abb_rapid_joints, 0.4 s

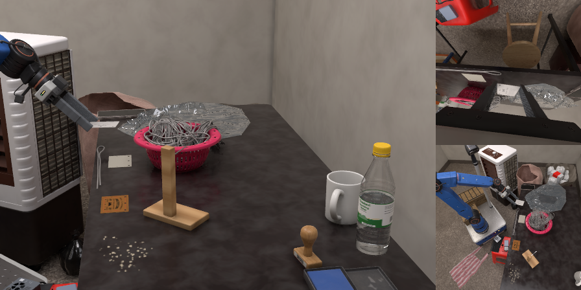R joints -78 -14 132 -54 38 -101, 511 388 65, 60 41 -69, -58 81 -3, 61. Camera 1750 -671 564, -55 76 -34, 81 59 0
MoveAbsJ [-77.7,-14.0,132.3,-54.3,38.0,-101.1], vmax, fine, tool0;
g_MoveTo 61.4;

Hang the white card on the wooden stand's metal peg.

MoveAbsJ [-71.9,-12.1,125.5,-58.6,45.8,-113.3], vmax, fine, tool0;
g_MoveTo 57.5;
